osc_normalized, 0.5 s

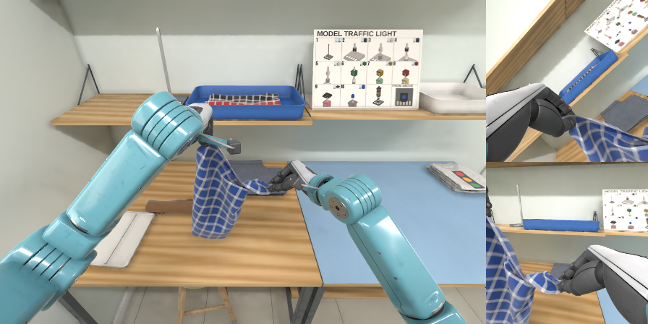R 562 -78 1106, 30 63 -71, 95 -23 20, 0, tips 14 40 125, 20 50 125, 4 48 125. L 575 85 1232, 47 1 -88, -88 -1 -47, 0, tips 15 -43 123, 21 -54 125, 4 -54 124. Base. Head 0 34. Camera 128 0 1479, 83 0 -56, 0 -100 0

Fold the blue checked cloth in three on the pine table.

[-0.015, 0.073, -0.152, 0.238, 0.050, -0.031, 1.00, 0.000, 0.000, 0.000, 0.000, 0.000, 0.000, 0.000, 0.000, 0.000, 0.007, -0.055, 0.132, 0.002, -0.057, 0.001, 1.00, 0.000, 0.000, 0.000, 0.000, 0.000, 0.000, 0.000, 0.000, 0.000, 0.000, 0.000, 0.000, 0.000, 0.000]
